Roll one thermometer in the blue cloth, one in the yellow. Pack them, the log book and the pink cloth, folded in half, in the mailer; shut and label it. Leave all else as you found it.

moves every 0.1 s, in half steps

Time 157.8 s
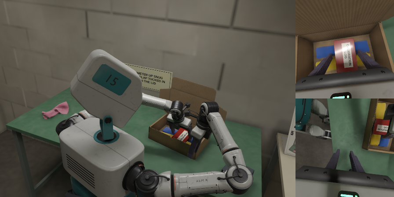C529 R561697475487599509558500582040e584660402 L560720543525590536582500442104e469652531

hold
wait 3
R500496500 L500496500
R500486500e499482496 L500486500e499482498
R500472500e499468496 L500470500e499466498
R500460500e499460498 L500458500e500458500
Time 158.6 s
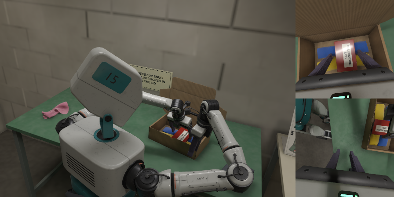C529 R561693475487599509558500582040e584657402 L560716543525590536582500442104e469648530

R500450500e500454500 L500450500e500454500
R500444500e499452503 L500446500e499452498
R500454500e500458500 L500454500e500456500
R500460500e499460498 L500458500e500458500
R500462500e499460498 L502460499e500460500
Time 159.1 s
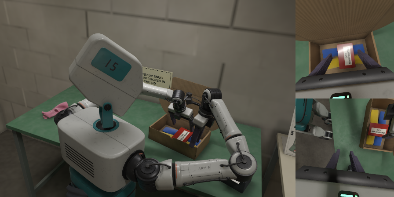C529 R561680475487599509558500582040e584644402 L560703543525590536582500442104e469636530

R500460500e500460500 L500460500e500460500
R500460500e500460500 L500460500e498460501
R500460500e500460500 L500462500e498460501
R500462500e499460498 L500462500e498460501
R500468500e501464497 L500468500e501464502
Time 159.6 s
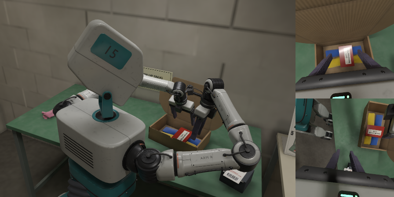C529 R561669475487599509558500582040e584633402 L560692543525590536582500442104e469625530

R500480500e500474496 L501480502e501472502
hold
hold
hold
hold
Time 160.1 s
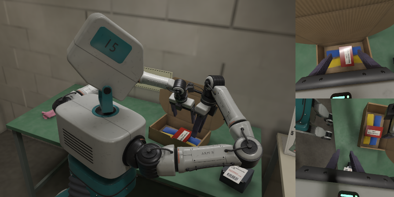C529 R561667475487599509558500582040e584630402 L560690543525590536582500442104e469622530

hold
L492500501
L482500503
L467500508498502501500
L455502511496504501500
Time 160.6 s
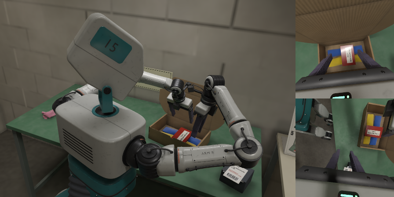C529 R561666475487599509558500582040e584630402 L556690544525590535581500442104e466620533

L439502514495504504500
L427502517495504504500
L416504521495504504500
L406504523495506504503
L402504524494506507500
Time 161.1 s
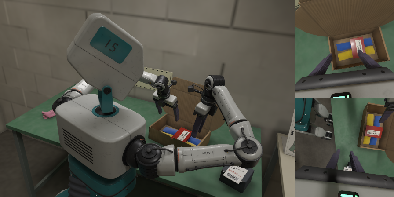C529 R561666475487599509558500582040e584630402 L538691548524592531579500439104e446617545

L402504524494506507500
L404504523494506507500
L402504524494506507500
L402506524494506507500e408504516
L402506524494506507500e407506509
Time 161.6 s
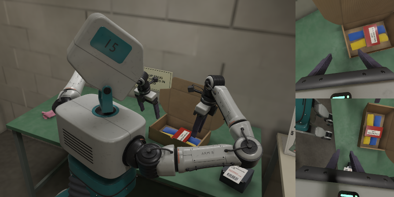C529 R561666475487599509558500582040e584630402 L511692554522594525575500434107e421618553

L404504523494506507503e408512505
L402504524494506507500e410518500
L402502524495508508500e411520495
L402502524495510508500e415524489
L403502526493512509500e417526484
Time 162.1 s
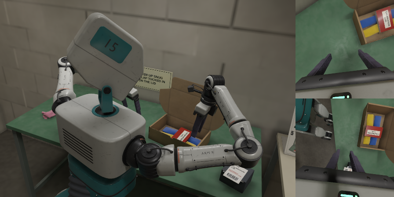C529 R561666475487599509558500582040e584630402 L482693561518597518569500428110e394624552

L404502528493514511503e422526480
L404502528493516511500e429526477
L403502526494516513500e435526475
L404502528496516512500e441526473
L404502528494518513500
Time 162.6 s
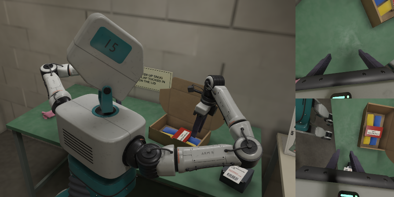C529 R561666475487599509558500582040e584630402 L455693569511599510558502418113e374631545

L404500528493518511500
L402500530493516511504
L402500530494516513500
L404502528496518512505
L404502528496518512500
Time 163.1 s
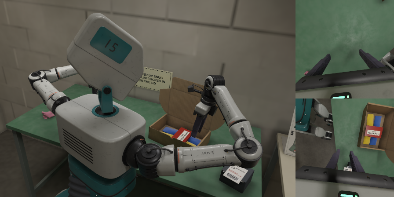C529 R561666475487599509558500582040e584630402 L429693576503600503543501410118e362640537

L402500530494516513500
L402500530494516513500
L404500530496516512500
L407500531498516511500
L407500531498516511500
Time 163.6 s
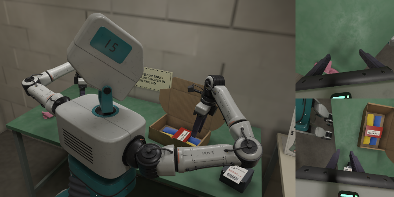C529 R561666475487599509558500582040e584630402 L402693584494600498528500404118e357644532

L409500532498514511500
L411500531499514509500
L411500531499514509500
L411500531500514511500
L414498532500512511500
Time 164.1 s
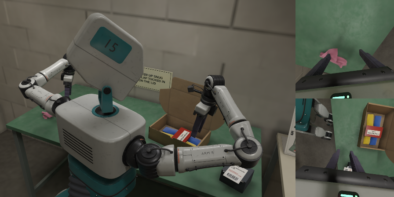C529 R561666475487599509558500582040e584630402 L377694592485599498514500401118e354646529

L417498534502512510500
L422500532502512510500
L429500527501512508500
L441498524500510506500
L454498520500508506500
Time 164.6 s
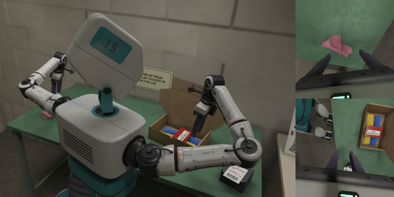C529 R561666475487599509558500582040e584630402 L357694599479598499504499400118e354646529

L469500514
L480500510501502504500
hold
L496500501
L500500500
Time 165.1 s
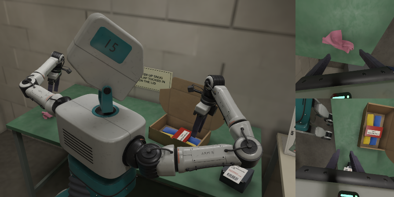C529 R561666475487599509558500582040e584630402 L352693601477597499501500400118e355646530

hold
hold
hold
L501502502500498500500
L503506501502496499495
L507512502501492497500
